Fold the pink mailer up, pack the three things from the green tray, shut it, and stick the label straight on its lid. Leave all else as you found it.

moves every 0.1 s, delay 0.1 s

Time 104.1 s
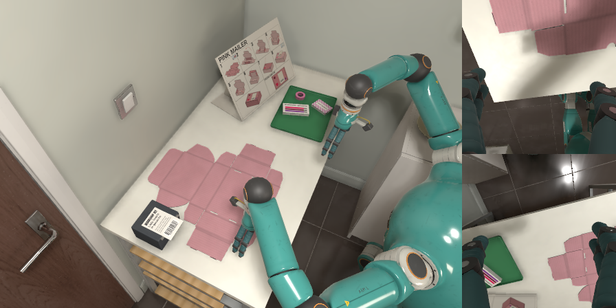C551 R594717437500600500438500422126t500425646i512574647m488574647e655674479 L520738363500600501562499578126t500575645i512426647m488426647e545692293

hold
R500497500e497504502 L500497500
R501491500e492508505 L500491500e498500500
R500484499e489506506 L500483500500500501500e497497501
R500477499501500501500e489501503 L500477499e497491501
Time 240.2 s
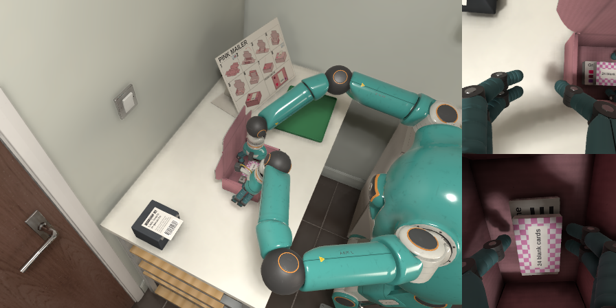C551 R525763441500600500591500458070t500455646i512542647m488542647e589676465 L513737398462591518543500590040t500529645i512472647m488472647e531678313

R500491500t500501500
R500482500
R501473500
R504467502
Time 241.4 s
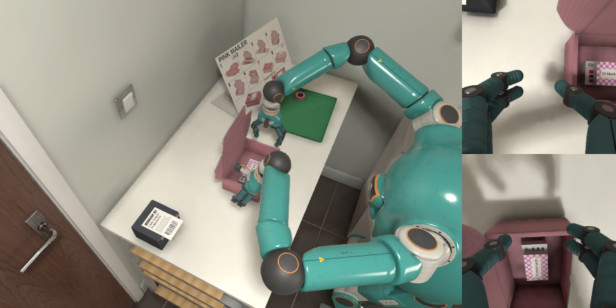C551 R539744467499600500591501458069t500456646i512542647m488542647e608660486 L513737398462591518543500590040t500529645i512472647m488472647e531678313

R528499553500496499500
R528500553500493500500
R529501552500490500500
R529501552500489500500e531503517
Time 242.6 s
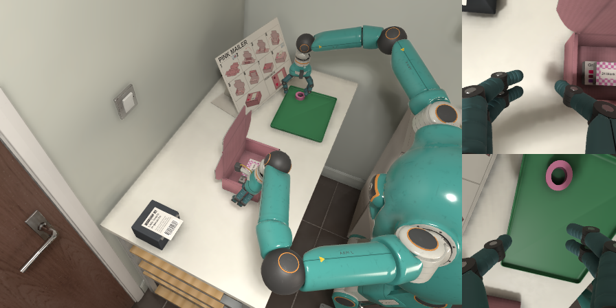C551 R575745535500600499600500498069t500456646i512542647m488542647e643668508 L513737398462591518543500590040t500529645i512472647m488472647e531678313

R519513534500492500500
R511519520500495500500
R504521509
R501516502
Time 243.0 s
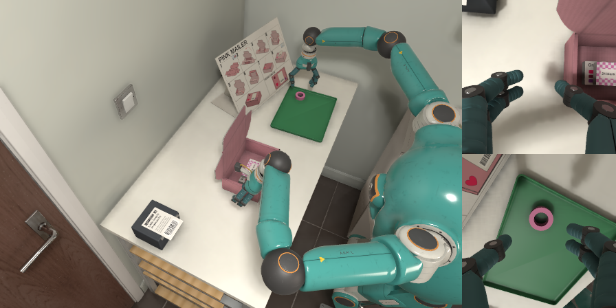C551 R583749550500600499600500509069t500456646i512542647m488542647e644673510 L513738398462591518543500590040t500529645i512472647m488472647e531678313

hold
hold
hold
R500507500t500502500i500499500m500499500e496499499
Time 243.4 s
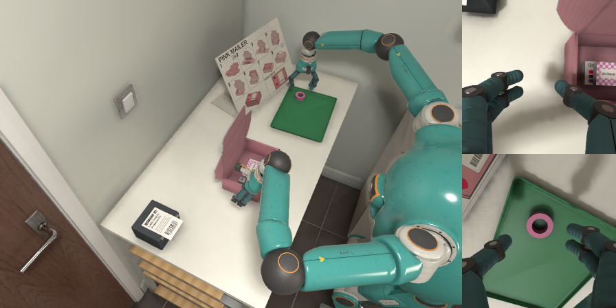C551 R583753551500600500600500509069t500456646i512542647m488542647e643675510 L513737398462591518543500590040t500529645i512472647m488472647e531678313

R500513500t500505500i500496500m500496500e495501499
R500518500t500501500i500499500m500499500e497506500
R501522500t500505500i500496500m500496500
R500520500t500500499i500499500m500499500
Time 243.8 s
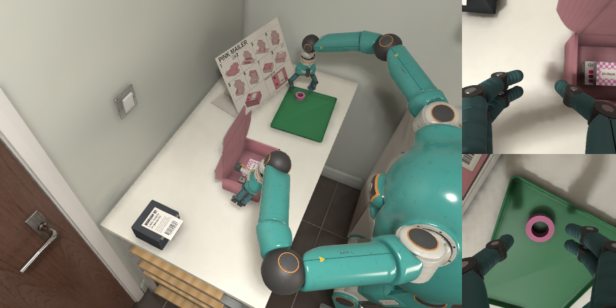C551 R584758551500600500600500509064t500459646i512540647m488540647e642676510 L513738398462591518543500590040t500529645i512472647m488472647e531678313

R500516500
R500513500t500499500
R500509500
R500505500
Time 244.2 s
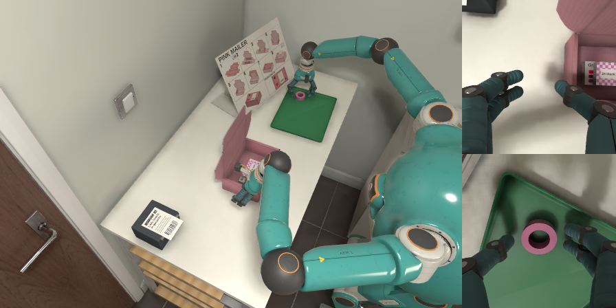C551 R584766550500600500600500509063t500460645i512539647m488539647e640680510 L513737398462591518543500590040t500529645i512472647m488472647e531678313

hold
hold
R500502500t500504500i500496500m500496500
R500501500t500512500i500488500m500488500
R500500500t500512500
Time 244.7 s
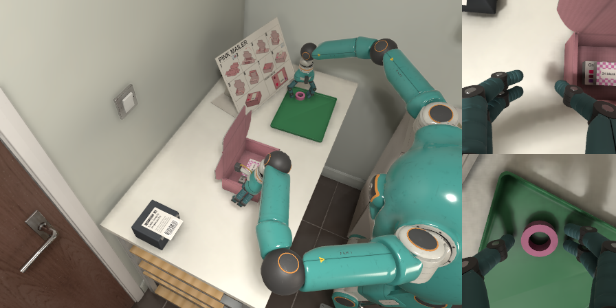C551 R584766550500600500600500509061t500461646i512539647m488539647e640680510 L513738398462591518543500590040t500529645i512472647m488472647e531678313

R500499500t500512500i500488500m500488500
Rt500512500i500488500m500488500
Rt500505500i500495500m500495500
Rt500503499i500498499m500497499
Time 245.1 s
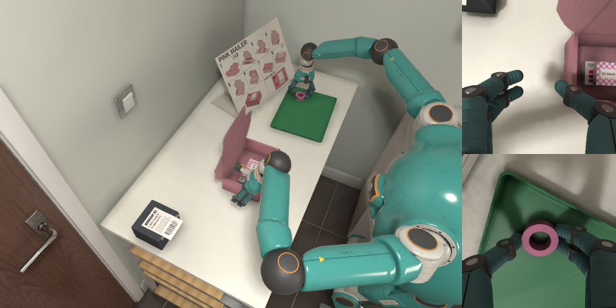C551 R584766550500600500600500509038t500472646i512527647m488527647e640680510 L513738398462591518543500590040t500529645i512472647m488472647e531678313

R500500500t500507497i500497498m500495498
Rt500509497i500495498m500494498
R500498500t500509497m500494498
R500492500t500510497i500492498m500491498
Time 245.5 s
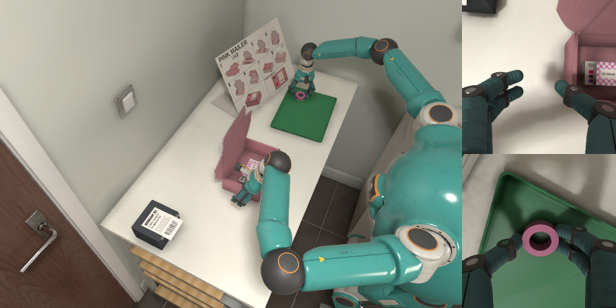C551 R584766550500600500600500509038t500473646i512527646m488528647e641680510 L513737398462591518543500590040t500529645i512472647m488472647e531678313

R500484500
R500474500
R499467499500498500500
R496467494500493500500
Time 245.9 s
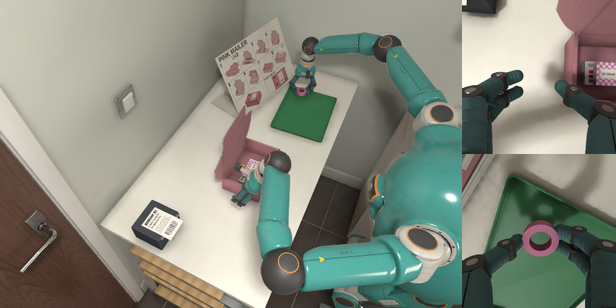C551 R584758550500600500600500509037t500473645i512527646m488527647e642677510 L513737398462591518543500590040t500529645i512472647m488472647e531678313

R493472488500485499500
R488481479500475499500
R484490472500467500500
R482494469499463500500e497493498
